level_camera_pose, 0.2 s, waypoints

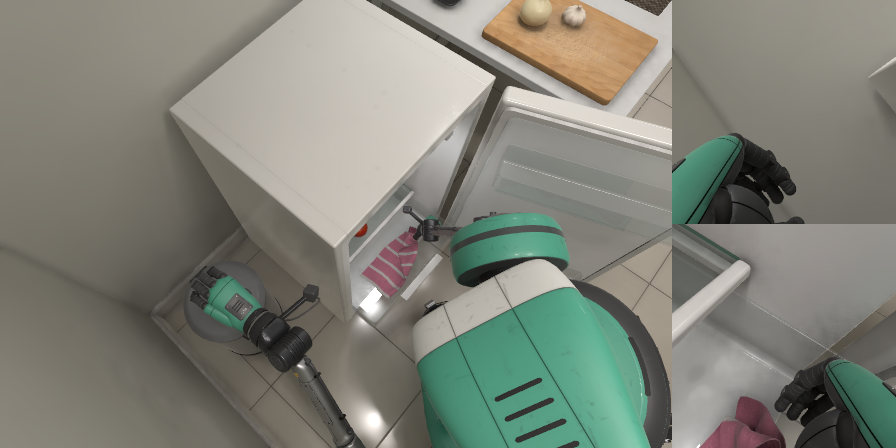R 235 1499 602, -30 95 -6, 62 25 74, 37, tips 15 21 124, 21 73 126, 4 73 126, -13 73 122, -27 74 110. L -279 833 238, -57 70 43, 56 72 -41, 20, tips 15 -29 125, 21 -64 125, 4 -64 125, -12 -65 122, -28 -68 109. Camera 1637, -4 92 39, 100 5 0
R559875401470595494562525574037t500500500i500500500m500500500r500500500l500500500 L430708309443570543556572459020t500500500i500500500m500500500r500500500l500500500

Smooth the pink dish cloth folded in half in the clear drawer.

R559869400469595494562525574036m500501499r500499500 Lt500501500
